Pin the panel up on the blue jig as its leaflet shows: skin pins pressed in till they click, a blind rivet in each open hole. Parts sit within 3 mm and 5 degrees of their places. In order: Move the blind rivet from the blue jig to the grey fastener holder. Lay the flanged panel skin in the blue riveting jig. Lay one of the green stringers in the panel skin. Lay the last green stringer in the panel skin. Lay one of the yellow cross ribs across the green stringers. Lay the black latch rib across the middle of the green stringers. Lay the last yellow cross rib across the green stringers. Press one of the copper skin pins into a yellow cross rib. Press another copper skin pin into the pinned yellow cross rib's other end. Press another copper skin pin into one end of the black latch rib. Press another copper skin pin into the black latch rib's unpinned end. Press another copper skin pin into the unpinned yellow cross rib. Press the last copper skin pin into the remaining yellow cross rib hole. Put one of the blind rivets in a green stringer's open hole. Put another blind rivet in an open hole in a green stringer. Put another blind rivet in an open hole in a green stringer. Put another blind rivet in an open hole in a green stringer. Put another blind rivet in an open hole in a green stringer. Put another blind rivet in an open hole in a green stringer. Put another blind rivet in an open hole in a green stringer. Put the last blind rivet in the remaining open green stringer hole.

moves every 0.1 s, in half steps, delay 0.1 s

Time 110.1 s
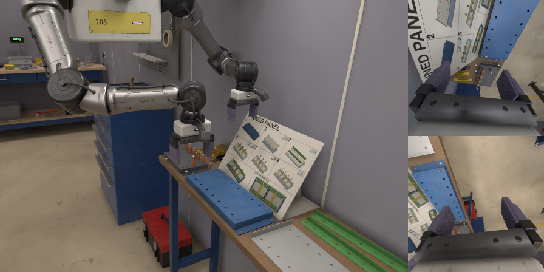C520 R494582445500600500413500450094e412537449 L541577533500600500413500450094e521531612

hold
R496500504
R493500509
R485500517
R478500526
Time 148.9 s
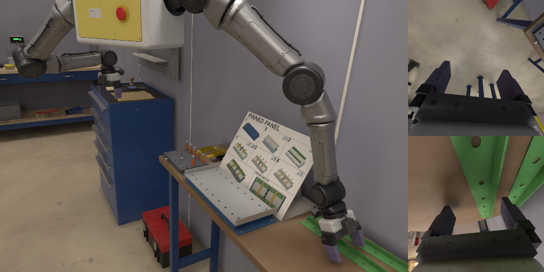C520 R609642421534587465586486549092e567525446 L389577607500600500585500448094e328531551

R500500500500500498460
R500500500500500500460
hold
R500500500500500500460
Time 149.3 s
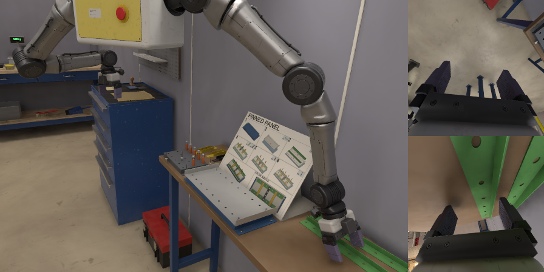C520 R609642421534587464586486549081e567525446 L389577607500600500585500448094e328531551

R500500500500500500460
R500500500500500500460
R500500500500500500460
R500500500500500500460
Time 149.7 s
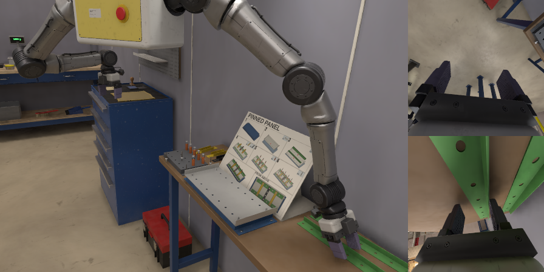C520 R609642421535587465586486549051e567525446 L389577607500600500585500448094e328531551

R500500500500500500460
R498500500500500500463
hold
hold
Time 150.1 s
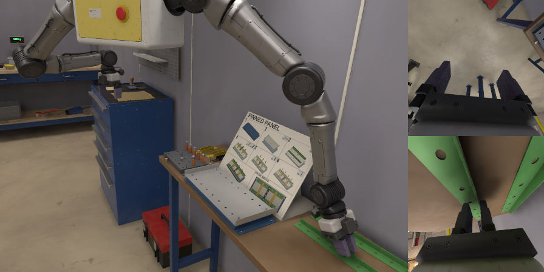C520 R609642421535587465586486549015e567525446 L389577607500600500585500448094e328531551

hold
hold
R500502500
hold
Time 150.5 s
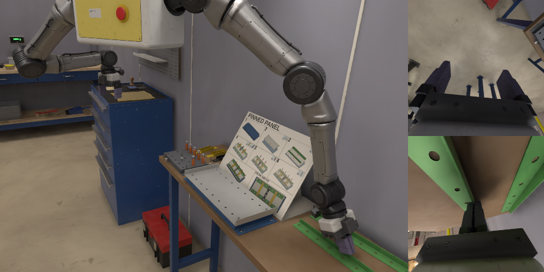C520 R609642421534587464586486549002e567525445 L389577607500600500585500448094e328531551

hold
R500490500
R500472500
R500442500500500500500
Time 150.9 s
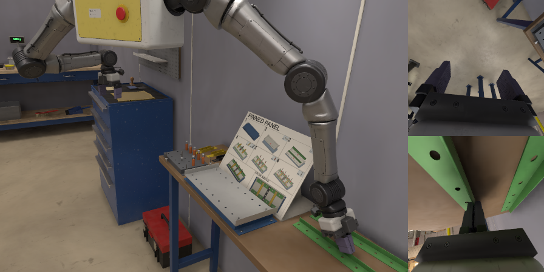C520 R608641421534587465586486549001e568523445 L389577607500600500585500448094e328531551

R496418502
R487404509498500502500
R473406518
R456424530498500504500
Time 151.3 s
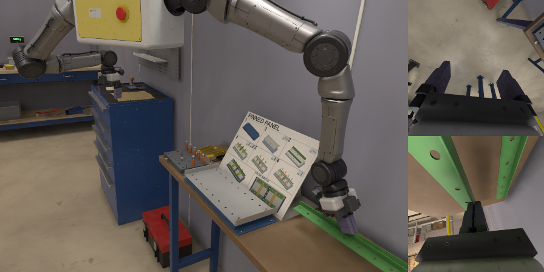C520 R606623423534587464586487549001e575505437 L389577607500600500585500448094e328531551

R439448541
R425474557498502504500
R417492567
R420500575498500504500
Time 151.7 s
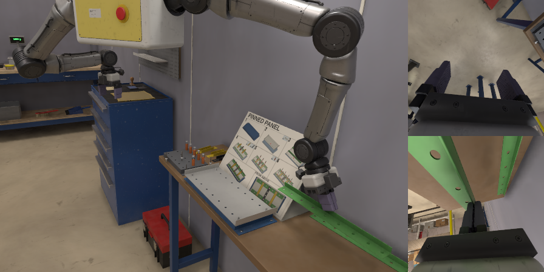C520 R592613433532587462587489549001e578492433 L389577607500600500585500448094e328531551

R425502581498500504500
R429502586498502504500
R433500588498502504500e503536534
R438500592498500504500
